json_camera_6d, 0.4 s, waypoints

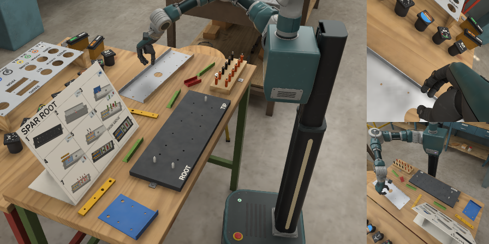R -155 -272 1786, 18 80 57, -87 -14 48, 21, tips 15 29 124, 24 65 126, 6 65 125, -10 40 66, -22 39 60. Base. Camera 1013, 0 -77 -64
{"arm": {"position": [-0.155, -0.272, 1.786], "rotation": [-0.465, 0.581, -0.668, -0.866, -0.141, 0.480], "gripper": 0.021, "thumb": [0.015, 0.029, 0.124], "index": [0.024, 0.065, 0.126], "middle": [0.006, 0.065, 0.125], "ring": [-0.010, 0.040, 0.066], "little": [-0.022, 0.039, 0.060]}, "base": [0.000, 0.000, 0.000]}

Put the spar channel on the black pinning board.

{"arm": {"position": [-0.168, -0.275, 1.835], "rotation": [-0.503, 0.568, -0.651, -0.842, -0.153, 0.517], "gripper": 0.022, "thumb": [0.015, 0.029, 0.124], "index": [0.024, 0.065, 0.125], "middle": [0.006, 0.065, 0.125], "ring": [-0.010, 0.041, 0.066], "little": [-0.021, 0.039, 0.059]}, "base": [0.000, 0.000, 0.000]}
